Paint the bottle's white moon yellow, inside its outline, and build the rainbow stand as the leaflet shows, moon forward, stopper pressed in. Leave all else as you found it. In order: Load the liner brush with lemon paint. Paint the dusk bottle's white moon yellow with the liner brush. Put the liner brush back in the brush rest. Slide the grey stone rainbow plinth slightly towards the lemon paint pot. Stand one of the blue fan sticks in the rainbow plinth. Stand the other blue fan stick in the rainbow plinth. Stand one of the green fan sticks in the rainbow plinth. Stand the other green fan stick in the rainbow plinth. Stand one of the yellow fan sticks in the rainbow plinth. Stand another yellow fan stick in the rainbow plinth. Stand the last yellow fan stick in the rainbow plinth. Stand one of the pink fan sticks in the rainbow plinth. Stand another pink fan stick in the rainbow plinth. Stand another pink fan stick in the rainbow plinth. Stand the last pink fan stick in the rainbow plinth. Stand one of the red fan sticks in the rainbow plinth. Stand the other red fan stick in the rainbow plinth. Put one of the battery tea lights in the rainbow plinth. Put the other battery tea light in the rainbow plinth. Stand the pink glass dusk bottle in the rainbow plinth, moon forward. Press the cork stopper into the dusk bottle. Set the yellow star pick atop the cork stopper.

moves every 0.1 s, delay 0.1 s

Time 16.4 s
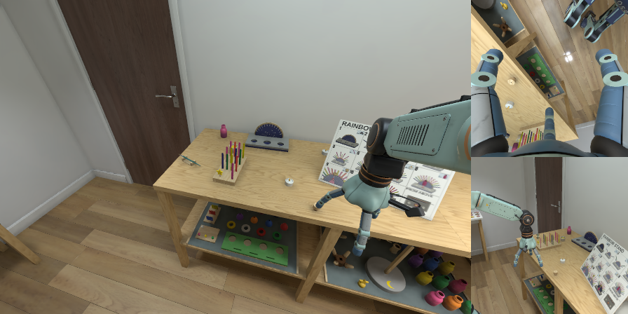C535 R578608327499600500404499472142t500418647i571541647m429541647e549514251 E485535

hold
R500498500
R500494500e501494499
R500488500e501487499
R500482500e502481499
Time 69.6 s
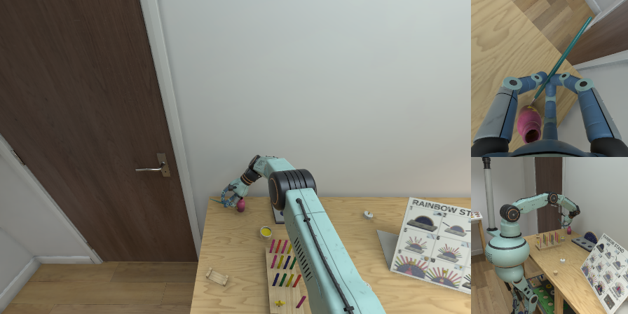C535 R489677402439577481470500595004t500488647i507506644m494506645e539589338 E485535

R494501498
R490501496500500498500
R487501495501500496500
R488502495503500492500
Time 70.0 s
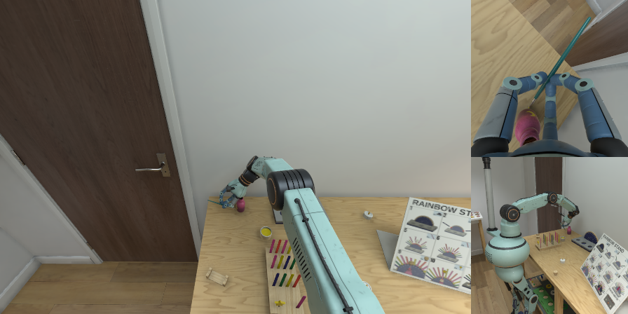C535 R487677401439577481470500595004t500488647i507506644m494506645e537588337 E485535

R490503494504500488500
R491504494504500485500
R491503494505500485500
R492503495505500486500
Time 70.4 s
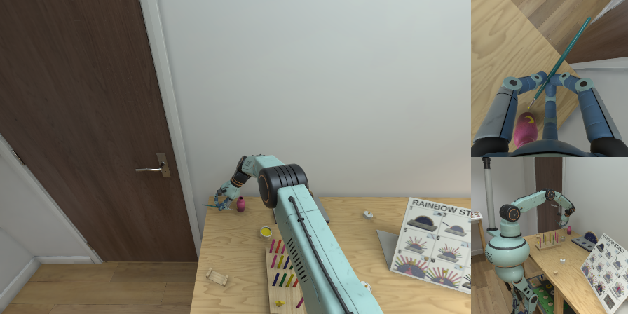C535 R482679399453587485470500595004t500488647i507506644m494506645e531582335 E485535

R494502496504500489500
R497501498502500493500
hold
R500500500
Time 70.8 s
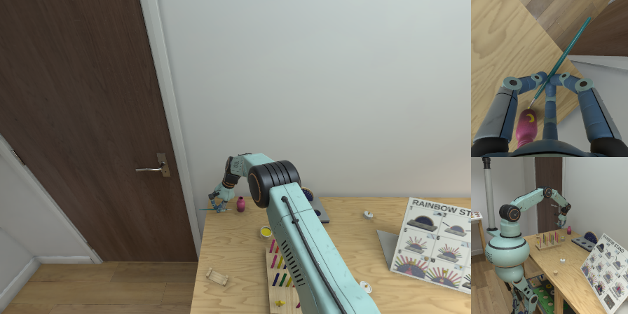C535 R480680397467594490470500595004t500488647i507506644m494506645e525578332 E485535

hold
hold
hold
hold
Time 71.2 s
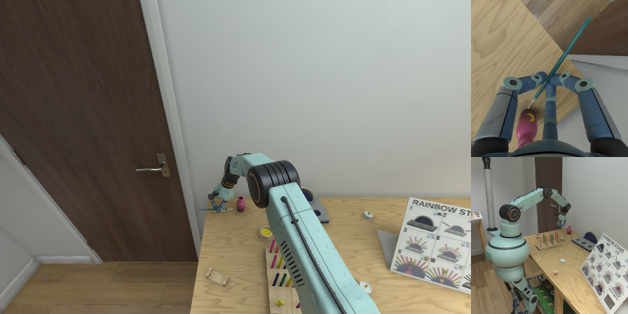C535 R480680397468594490470500595004t500488647i507506644m494506645e525578332 E485535

hold
hold
R500500491503491500500
R500499482506482499500
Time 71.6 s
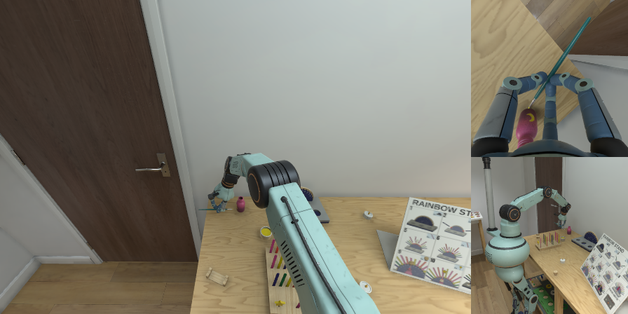C535 R480680397467594490470500595004t500488647i507506644m494506645e525578332 E485535

R499497475509476498500
R499495472510472498500
R499494471509470498500
R499494471509469498500
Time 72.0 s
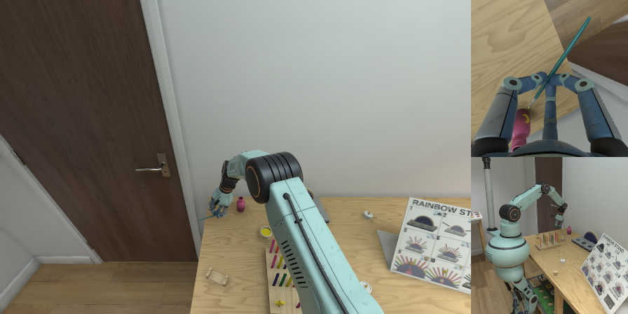C535 R480679387472596491440490580004t500488647i507506644m494506645e523568327 E485535

R498493472509468498500
R498492471508468497500
R498492472507469497500
R499493472507469497500
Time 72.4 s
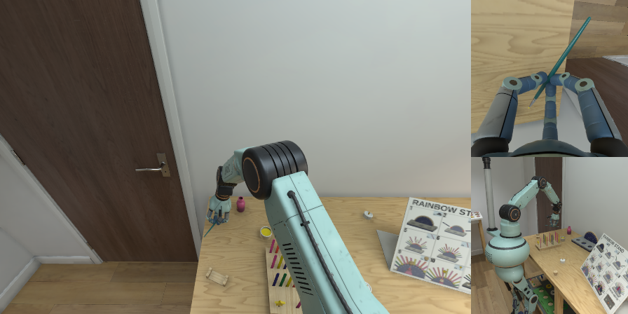C535 R480677377477597493413483547004t500488647i507506644m494506645e521557320 E485535

R499494471507469497500
R499496471506469497500
R500497470505468496500
R501499470505468496500
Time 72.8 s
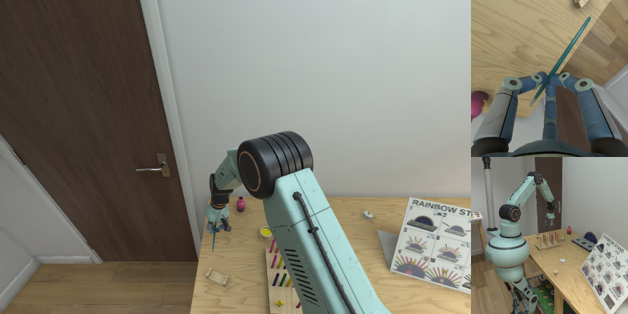C535 R480674363485599495401485495004t500488647i507506644m494506645e518549313 E485535

R501502468505468496500
R502505467504468496500
R503508465503468496500
R504512465503469496500
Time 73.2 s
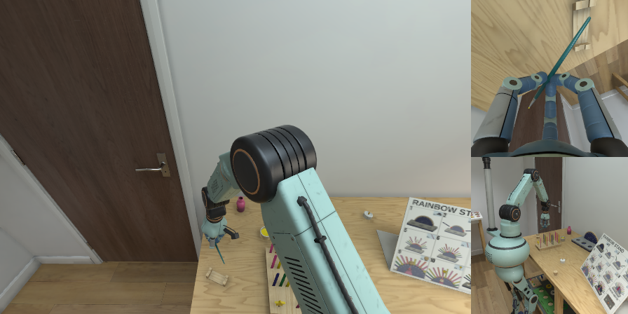C535 R481675349492600497415492448004t500488647i507506644m494506645e516544306 E485535

R505517463502468496500
R506520462501470496500
R506518468501476497500
R505514476501483498500
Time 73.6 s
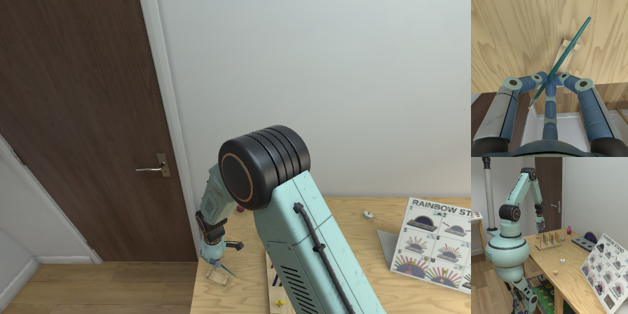C535 R484681333499600499447498415004t500488647i507506644m494506645e512542302 E485535

R503508487500491498500
hold
R500500500500500500500
R500500501
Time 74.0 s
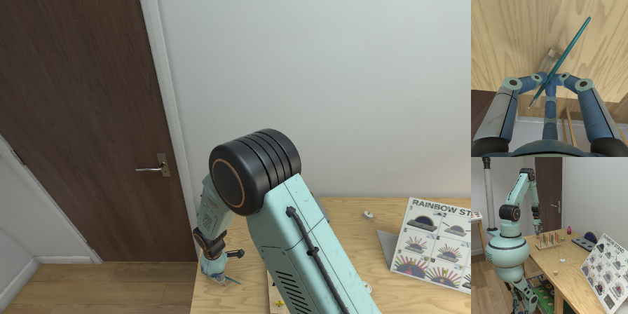C535 R485685327502600500461500408004t500488647i507506644m494506645e509543301 E485535

hold
hold
hold
hold
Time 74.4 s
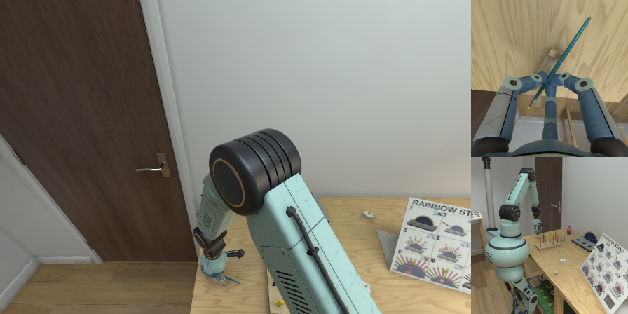C535 R485685327501600500461500408004t500488647i507506644m494506645e509543301 E485535

hold
hold
R500508500
R500515500500499500500
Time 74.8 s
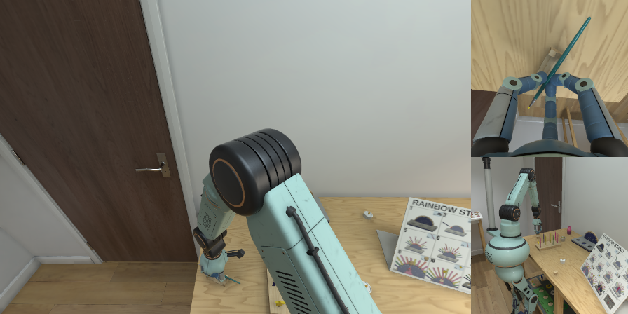C535 R485685327501600500461500408004t500488647i507506644m494506645e509543301 E485535

R500516500
R500511500
R500507499
R500502500
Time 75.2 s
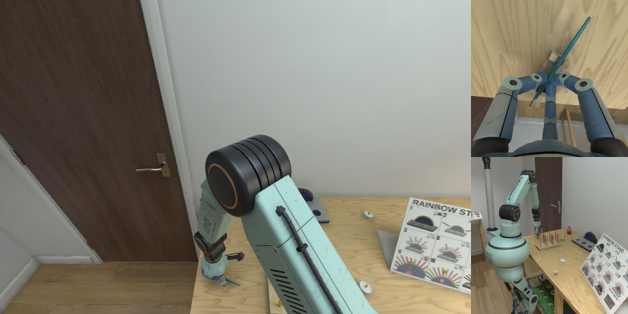C535 R485691327501600500462500408004t500488647i507506644m494506645e507547304 E485535

hold
hold
hold
hold
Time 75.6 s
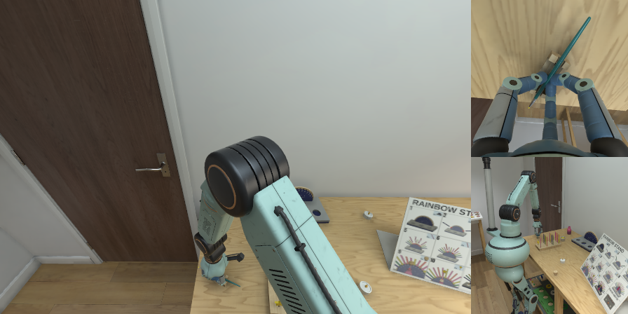C535 R485692327501600500462500408004t500488647i507506644m494506645e507548304 E485535

hold
hold
hold
hold
